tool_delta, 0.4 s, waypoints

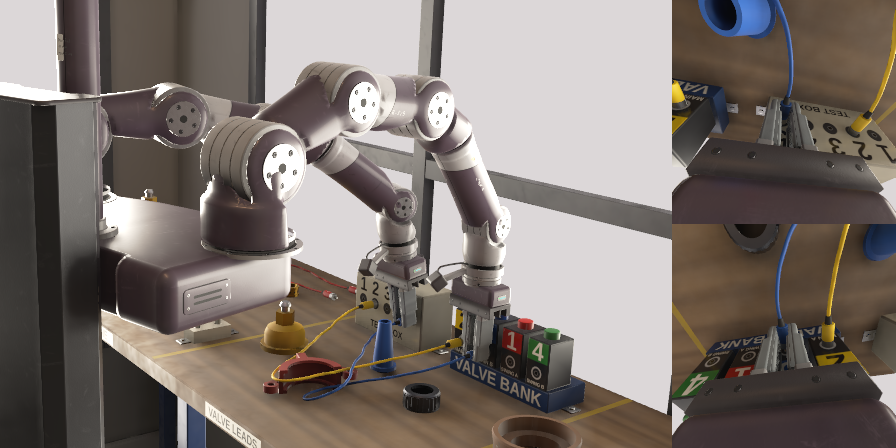R 255 567 1521, -1 100 0, -59 -1 81, 14. L 145 564 1679, 13 99 10, -60 0 80, 14. Base. Camera 631, 1 23 97, 100 -3 0

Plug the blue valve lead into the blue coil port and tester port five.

R489501499500499500486 L493501500500498500486 B500500500
